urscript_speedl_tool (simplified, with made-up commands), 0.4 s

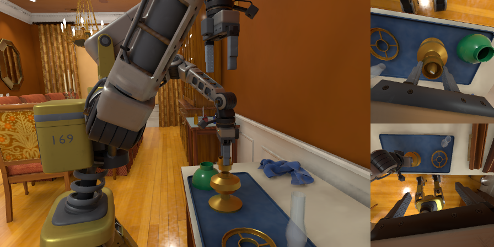R 92 -38 596, 0 100 0, 33 0 -94, 110. L 134 275 766, 0 100 0, 1 0 100, 46. Base. Camera 1217, -1 18 98, 100 4 0

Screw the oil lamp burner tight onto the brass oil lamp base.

right: speedl(in_tool([0.000, 0.000, 0.000, 0.00, 0.00, 0.00]), a=5)
right: rq_move(0)
left: speedl(in_tool([-0.002, -0.001, 0.035, -0.01, -0.02, -0.01]), a=5)
left: rq_move(171)
set_base([0.000, 0.000, 0.000])
